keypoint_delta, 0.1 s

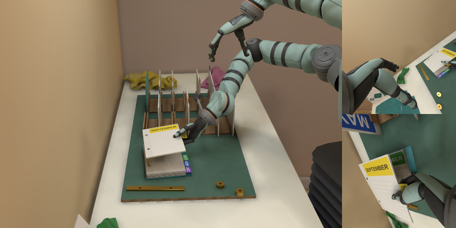R -4 695 1243, -85 -2 -53, -7 100 6, 0, tips 13 35 104, 21 45 105, 5 44 105. L 148 356 1088, 0 100 0, 97 0 23, 81, tips 13 10 103, 18 -89 104, 3 -90 105. Base. Camera 800, -1 44 90, 100 3 0

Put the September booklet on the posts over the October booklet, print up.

R500508499500497501499497501t503536477i495482490m498482487 L500500500
